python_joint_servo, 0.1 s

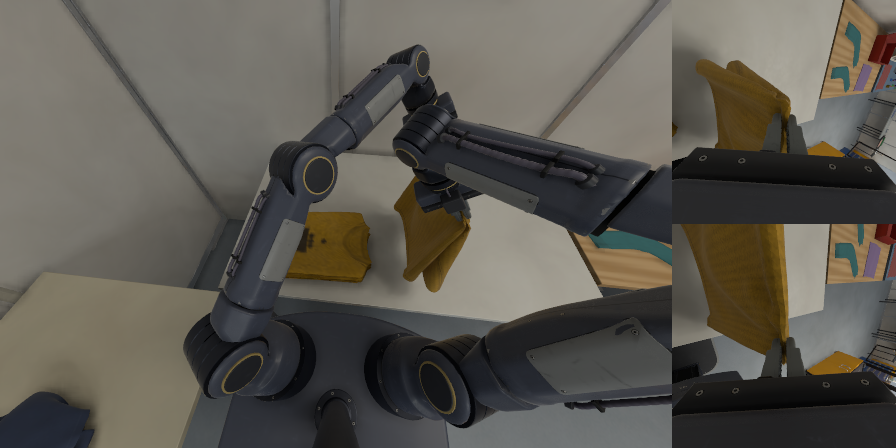R joints -19 10 16 106 -49 102 41, 351 -229 415, 2 -62 -79, 3 -79 62, 6. L joints -33 66 9 24 6 78 -143, 578 -221 414, 2 -62 -79, 3 -79 62, 7. Torso joints 594. Base. Head 6 56. Camera 45 9 795, 55 5 -83, 10 -100 0
right.servo_j([-0.332, 0.182, 0.287, 1.857, -0.848, 1.774, 0.710])
right.gripper.move(0.006)
left.servo_j([-0.574, 1.158, 0.158, 0.425, 0.097, 1.362, -2.499])
left.gripper.move(0.007)
torso.move(0.594)
base.move(0.000, 0.000, 0.000)
head.move(0.099, 0.979)

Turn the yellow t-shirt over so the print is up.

right.servo_j([-0.331, 0.181, 0.287, 1.857, -0.848, 1.774, 0.710])
right.gripper.move(0.004)
left.servo_j([-0.575, 1.159, 0.157, 0.422, 0.096, 1.363, -2.500])
left.gripper.move(0.006)
base.move(0.003, 0.025, 0.000)
